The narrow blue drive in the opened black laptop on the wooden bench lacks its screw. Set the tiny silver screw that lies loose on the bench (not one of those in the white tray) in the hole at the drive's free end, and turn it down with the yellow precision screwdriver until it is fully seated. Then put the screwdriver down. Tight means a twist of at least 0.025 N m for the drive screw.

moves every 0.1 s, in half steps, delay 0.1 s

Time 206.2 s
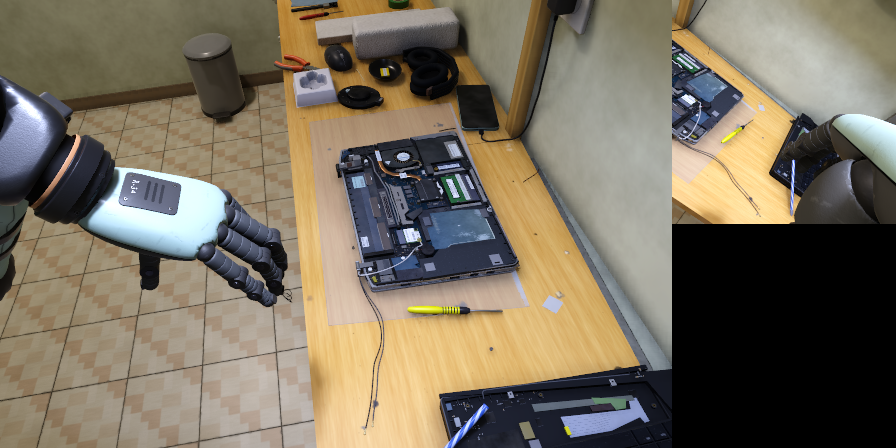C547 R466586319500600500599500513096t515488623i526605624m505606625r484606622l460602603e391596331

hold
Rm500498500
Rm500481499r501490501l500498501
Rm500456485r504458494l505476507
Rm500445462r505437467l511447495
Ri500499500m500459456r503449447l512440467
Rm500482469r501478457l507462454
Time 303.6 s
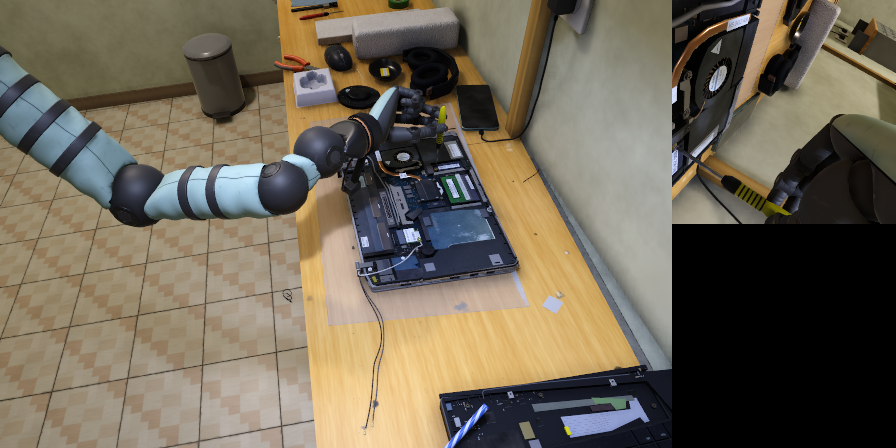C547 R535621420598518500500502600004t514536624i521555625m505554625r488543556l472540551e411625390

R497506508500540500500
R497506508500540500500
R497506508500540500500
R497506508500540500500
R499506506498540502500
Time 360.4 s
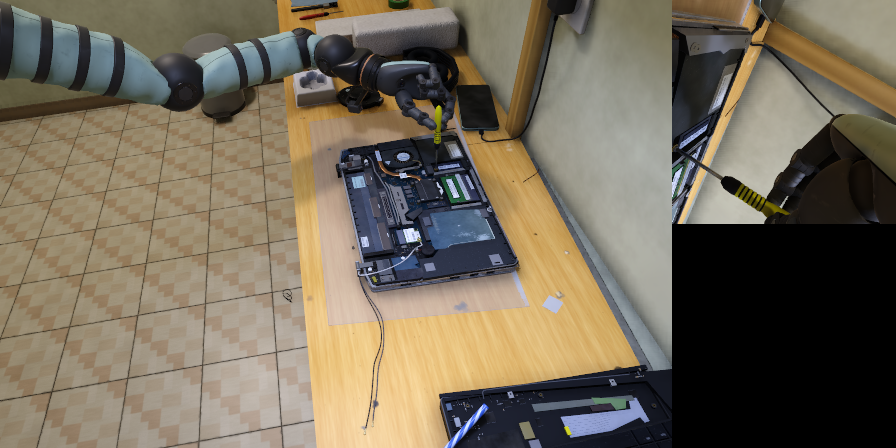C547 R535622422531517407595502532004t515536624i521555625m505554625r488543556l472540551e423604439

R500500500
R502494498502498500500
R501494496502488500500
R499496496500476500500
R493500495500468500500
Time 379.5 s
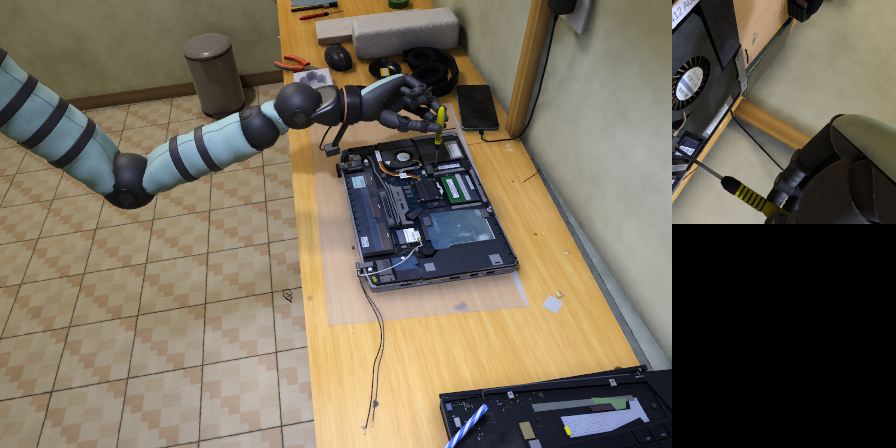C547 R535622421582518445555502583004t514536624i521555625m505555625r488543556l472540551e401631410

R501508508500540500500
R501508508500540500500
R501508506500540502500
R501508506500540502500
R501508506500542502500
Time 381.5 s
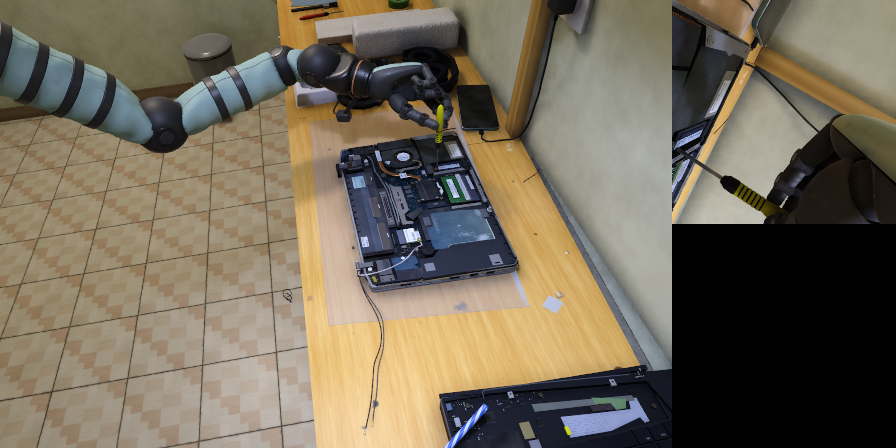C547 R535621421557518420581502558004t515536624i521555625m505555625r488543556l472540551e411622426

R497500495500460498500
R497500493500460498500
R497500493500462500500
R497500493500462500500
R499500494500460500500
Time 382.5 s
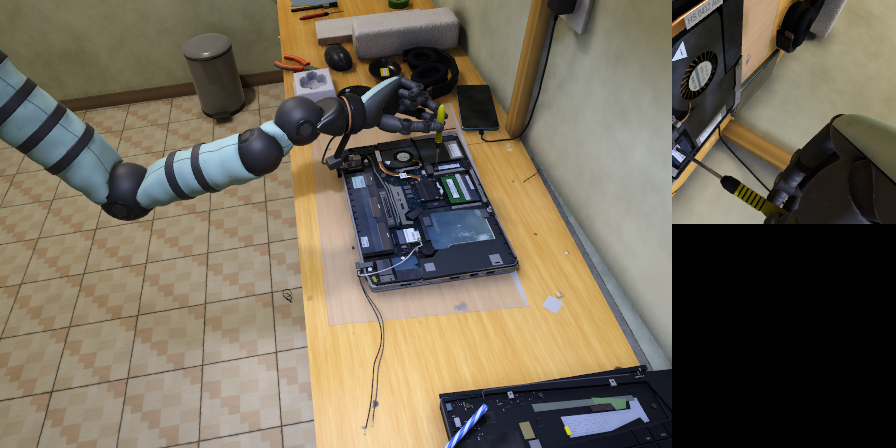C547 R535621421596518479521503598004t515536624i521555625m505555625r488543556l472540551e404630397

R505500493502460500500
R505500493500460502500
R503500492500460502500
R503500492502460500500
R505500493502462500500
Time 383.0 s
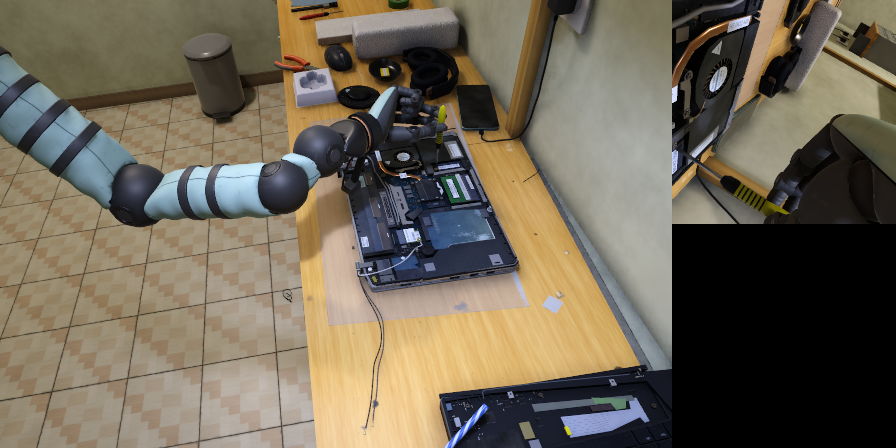C547 R535621420597518515484503599004t515536624i521555625m505555625r488543556l472540551e418620385

R505498493502466502500
R505498495502468502500
R503498496502480502500
hold
hold
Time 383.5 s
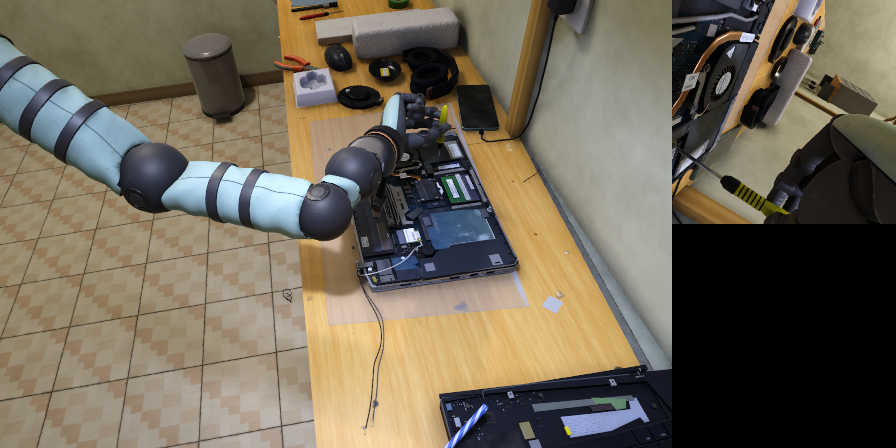C547 R535621420592518536463502593004t515536624i521555625m505555625r488543556l472540551e430605377

hold
hold
R500502500
R498504500
R498504498
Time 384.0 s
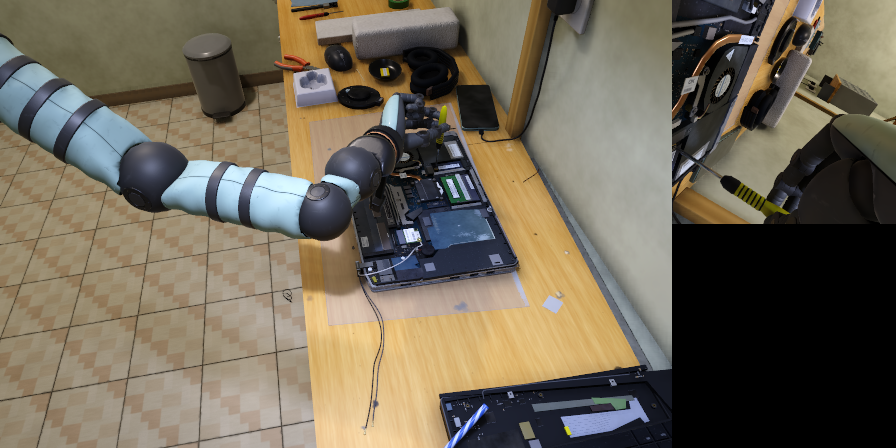C547 R535622420592518536463502593004t515536624i521555625m505555625r488543556l472540551e430606377

hold
R500502500
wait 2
R500504498
R498508498498502500500
R498508500498512500500
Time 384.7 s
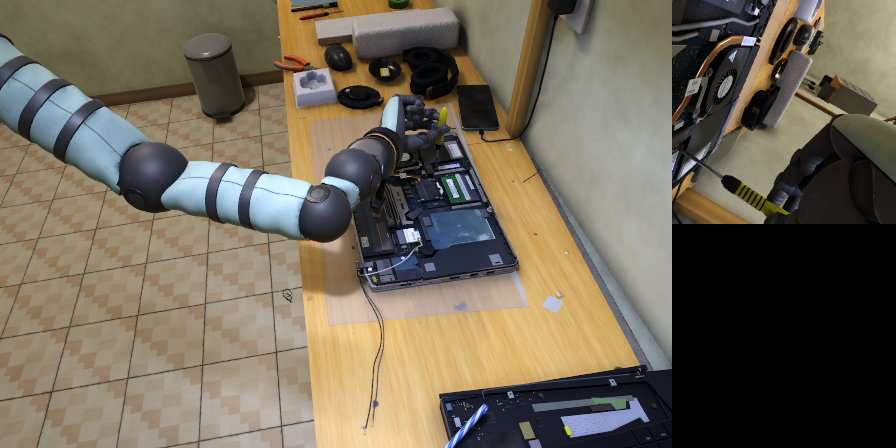C547 R535622419592518535464502593004t515536624i521556625m505554625r488543556l472540551e430606377

R495508505500524500500
R493508509500532500500
R493506507500536500500
R493506505500526500500
R495506503500512500500
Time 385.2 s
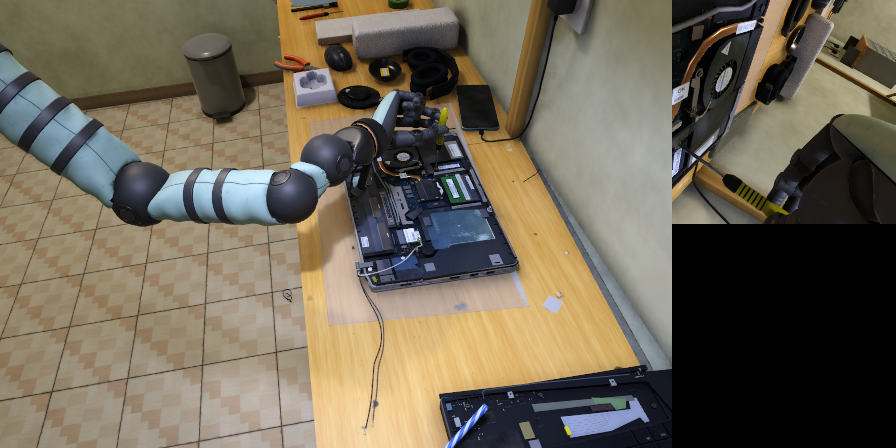C547 R535622420598518511488502599004t515536624i521555625m505554625r488543556l472540551e416621386

hold
R498506500
hold
R498506502500512502500
R497506506500526502500
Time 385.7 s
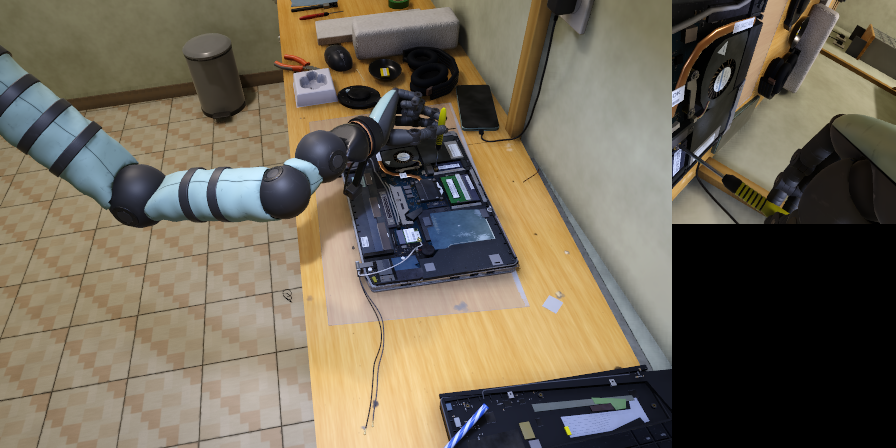C547 R535622419598518506494502600004t515536624i521556625m505554625r488543556l472540551e414623387

R494506511500534500500
R497506508500536500500
R495506503500526500500
R496506501500512500500
hold
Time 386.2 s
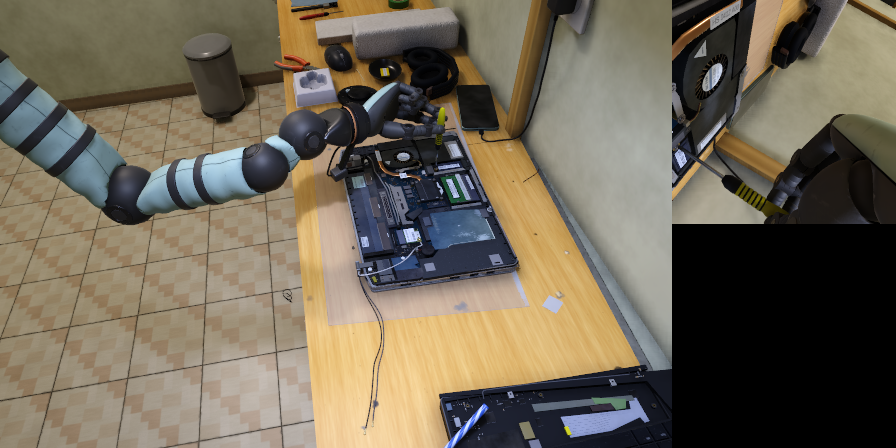C547 R535622420597518483517502598004t515536624i521555625m505554625r488543556l472540551e405630396

hold
R499506504500516502500
R499506508500532502500
R496506512500536500500
R497506508500536500500
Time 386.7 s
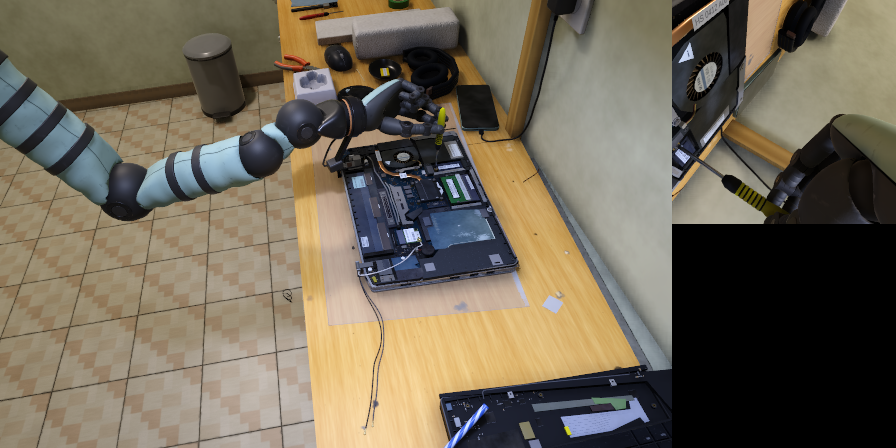C547 R535622421592518466535502594004t515536624i521555625m505554625r488543556l472540551e401632402

R497506504500524502500
hold
hold
hold
R500506502500516500500
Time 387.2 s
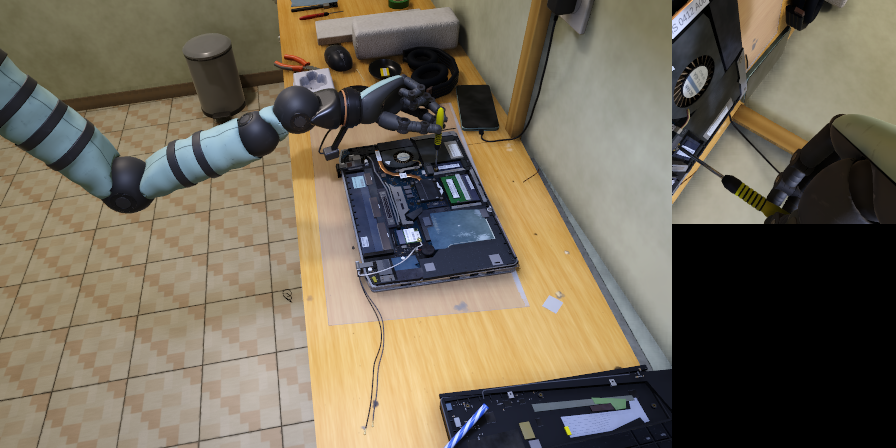C547 R535622421588518456544502590004t515536624i521555625m505554625r488543556l472540551e400632406

R501506504500532500500
R502506512500536500500
R501506508500534502500
R498506502500522502500
hold
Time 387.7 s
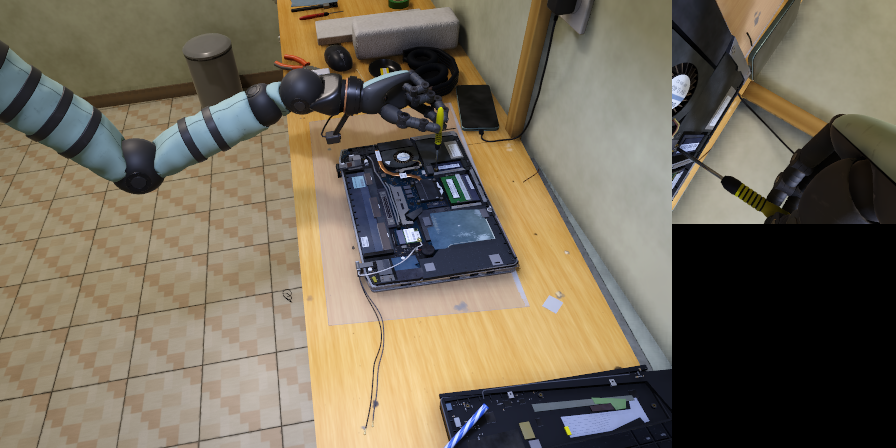C547 R535622421574518435566502575004t515536624i521555625m505554625r488543556l472540551e403629416

hold
hold
R501506504500516502500
R503506507500532502500
R505506511500538500500
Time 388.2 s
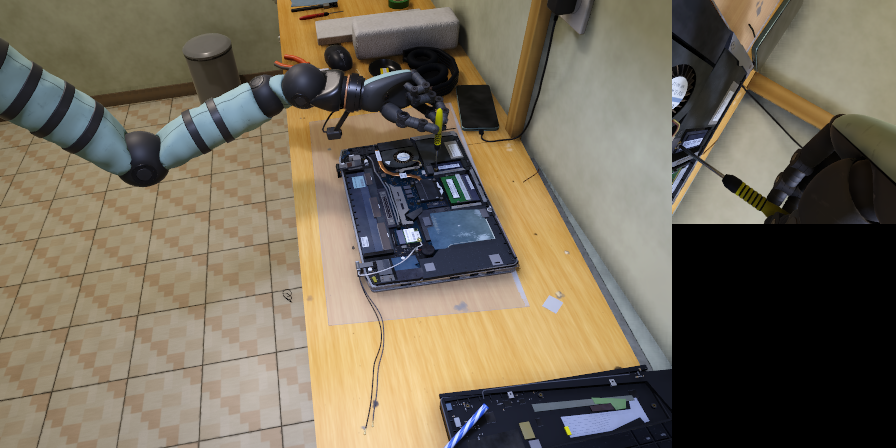C547 R535622421565518426575502566004t515536624i521555625m505554625r488543556l472540551e407626421

R501508506500536500500
R498506502500522502500
hold
hold
hold
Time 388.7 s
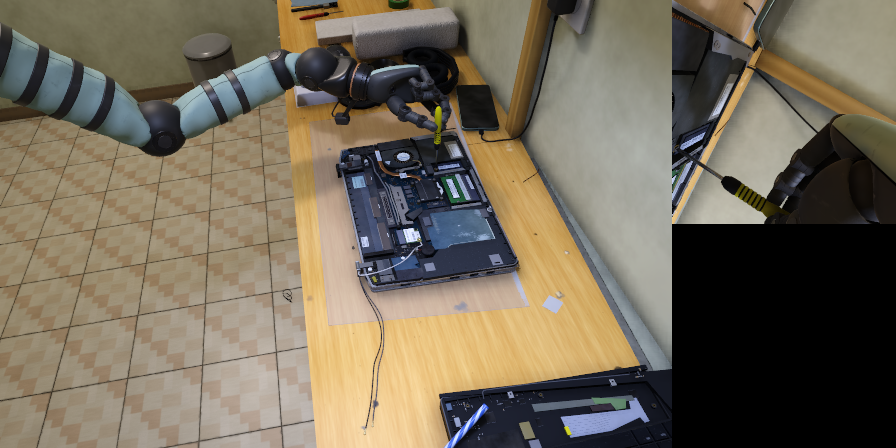C547 R535622422552518416585502553004t515536624i521555625m505554625r488543556l472540551e412620428

R500508502500514502500
R502508502500526502500
R505506507500530502500
R502506502500530500500
R498506502500518500500
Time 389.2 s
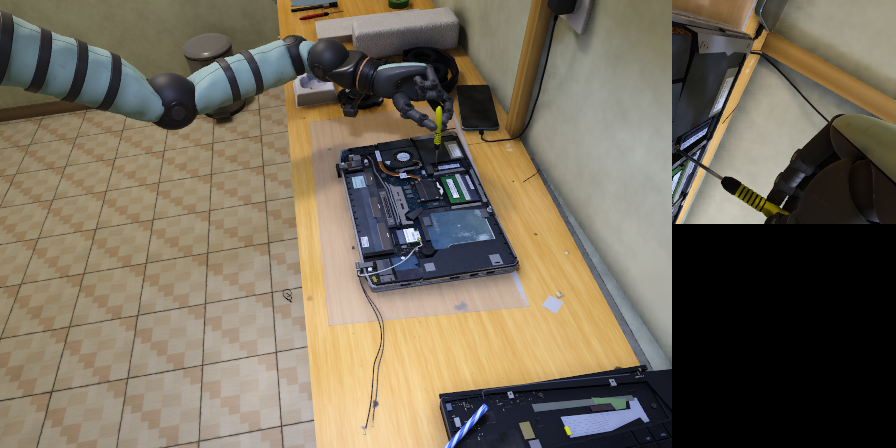C547 R535622422534518408594502535004t514536624i521555625m505554625r488543556l472540551e422607438

hold
hold
hold
R500498498
R503494496500498502500
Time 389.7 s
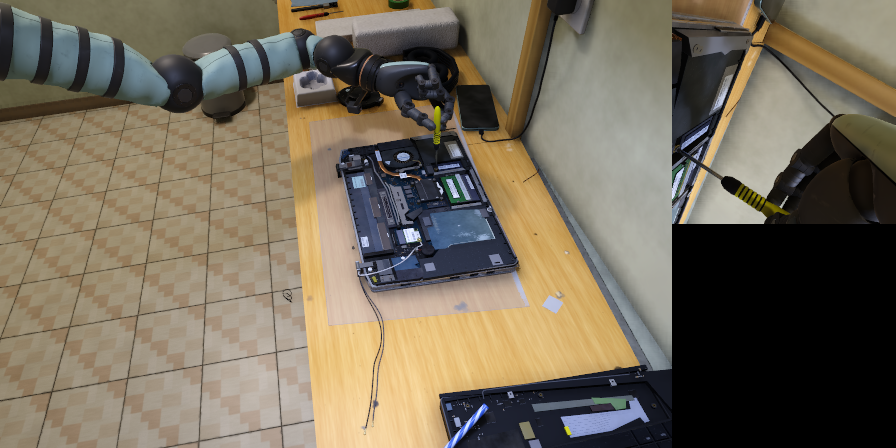C547 R535622422532518407595502532004t515536624i521555625m505554625r488543556l472540551e423605439

R504494499497486506500
R504496501495472509500
R498500498497466506500
R496498497500464502500
R496498497500466500500
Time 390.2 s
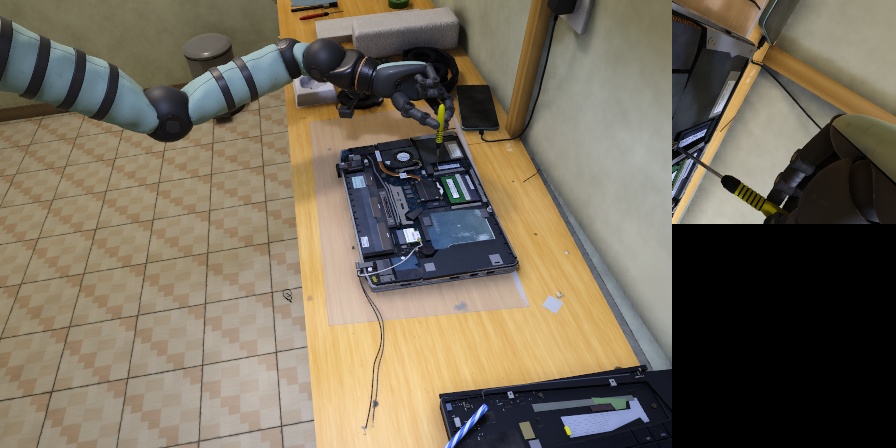C547 R536621422552518417584507554004t515536624i521556625m505554625r488543556l472540551e414618429

R494500497500466498500
R495500495500466498500
R495500493500466500500
R497500495500466500500
R499500496500466500500
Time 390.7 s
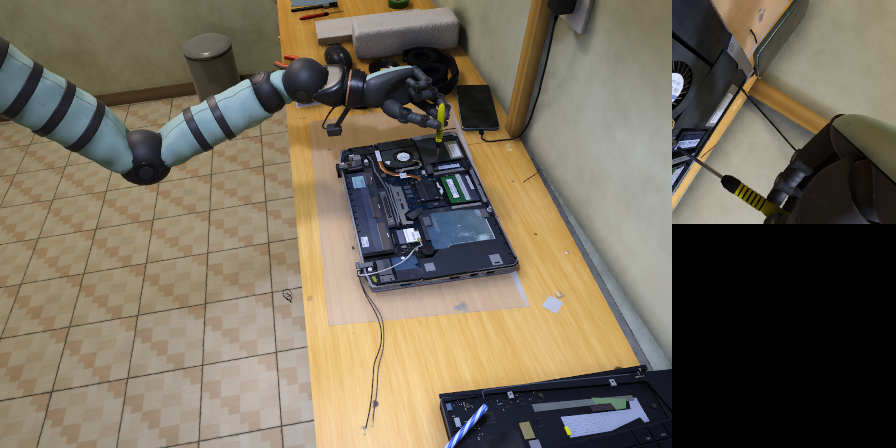C547 R536621422576518437563507578004t515536624i521556625m505554625r488543556l472540551e404629415

R497500493500464500500
R499500494500466498500
R499502494500466498500
R499502496502464500500
R499502492502466500500
